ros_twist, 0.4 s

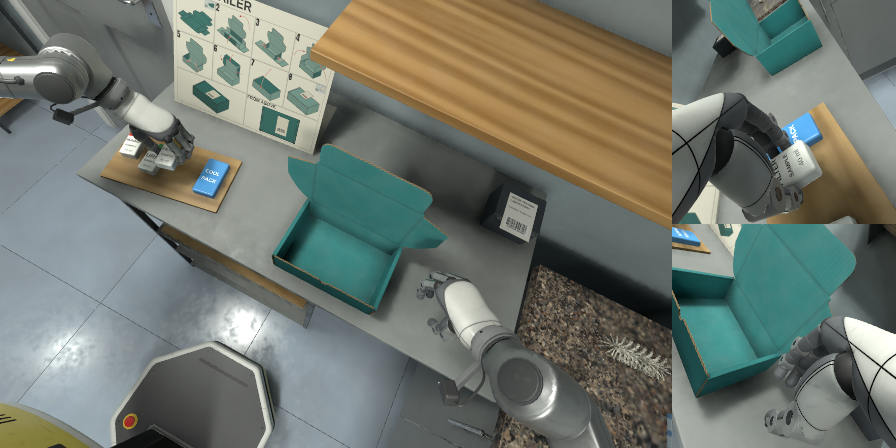R 535 -397 165, 7 5 -100, 82 57 9, 34, tips 14 25 134, 25 76 135, 7 76 135, -12 76 131. L 600 253 84, 0 0 -100, -25 97 0, 34, tips 14 -25 134, 25 -75 135, 7 -75 135, -11 -75 131. Base. Camera 346 -222 738, 40 8 -91, 45 -89 12

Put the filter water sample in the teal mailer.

right_twist: {linear: {x: 0.000, y: 0.001, z: 0.001}, angular: {x: 0.00, y: 0.00, z: 0.00}}
right_gripper: {position: 0.034}
right_thumb: {thumb_x: 0.000, thumb_y: 0.000, thumb_z: 0.000}
right_index: {index_x: 0.000, index_y: 0.000, index_z: 0.000}
right_middle: {middle_x: 0.000, middle_y: 0.000, middle_z: 0.000}
right_ring: {ring_x: 0.000, ring_y: 0.000, ring_z: 0.000}
left_twist: {linear: {x: -0.015, y: -0.089, z: 0.138}, angular: {x: 0.00, y: 0.00, z: 0.00}}
left_gripper: {position: 0.020}
left_thumb: {thumb_x: 0.000, thumb_y: 0.000, thumb_z: 0.000}
left_index: {index_x: 0.000, index_y: 0.000, index_z: 0.000}
left_middle: {middle_x: -0.002, middle_y: 0.002, middle_z: -0.001}
left_ring: {ring_x: 0.000, ring_y: 0.000, ring_z: 0.000}
cmd_vel: {linear: {x: 0.000, y: 0.000}, angular: {z: 0.000}}
